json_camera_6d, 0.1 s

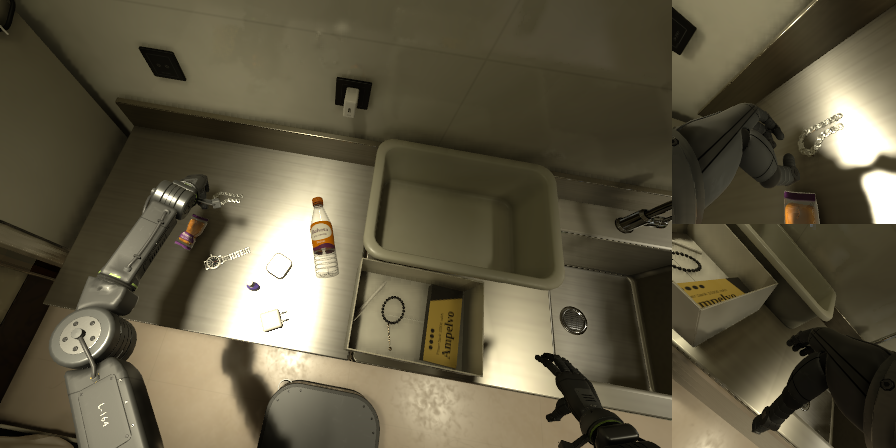R 441 344 679, -5 38 92, 8 -92 38, 81, tips 13 -18 100, 18 96 101, 4 96 102, -11 96 99, -24 94 81. L -355 -74 887, -4 38 92, 12 92 -37, 13, tips 14 -21 90, 14 -57 92, 5 -36 62, -8 -34 56, -18 -33 50. Base. Camera 1666, 5 -38 -92
{"right": {"position": [0.441, 0.344, 0.679], "rotation": [-0.996, -0.087, -0.014, 0.075, -0.921, 0.382], "gripper": 0.081, "thumb": [0.013, -0.018, 0.100], "index": [0.018, 0.096, 0.101], "middle": [0.004, 0.096, 0.102], "ring": [-0.011, 0.096, 0.099], "little": [-0.024, 0.094, 0.081]}, "left": {"position": [-0.355, -0.074, 0.887], "rotation": [0.991, -0.098, 0.088, 0.124, 0.920, -0.373], "gripper": 0.013, "thumb": [0.014, -0.021, 0.090], "index": [0.014, -0.057, 0.092], "middle": [0.005, -0.036, 0.062], "ring": [-0.008, -0.034, 0.056], "little": [-0.018, -0.033, 0.050]}, "base": [0.000, 0.000, 0.000]}

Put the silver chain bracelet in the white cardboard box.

{"right": {"position": [0.441, 0.350, 0.692], "rotation": [-0.996, -0.087, -0.015, 0.075, -0.921, 0.382], "gripper": 0.081, "thumb": [0.014, -0.017, 0.100], "index": [0.018, 0.096, 0.100], "middle": [0.004, 0.096, 0.102], "ring": [-0.011, 0.096, 0.099], "little": [-0.024, 0.094, 0.082]}, "left": {"position": [-0.355, -0.068, 0.901], "rotation": [0.991, -0.098, 0.088, 0.124, 0.919, -0.373], "gripper": 0.013, "thumb": [0.014, -0.020, 0.091], "index": [0.014, -0.057, 0.092], "middle": [0.005, -0.036, 0.061], "ring": [-0.008, -0.034, 0.056], "little": [-0.018, -0.033, 0.050]}, "base": [0.000, 0.000, 0.000]}
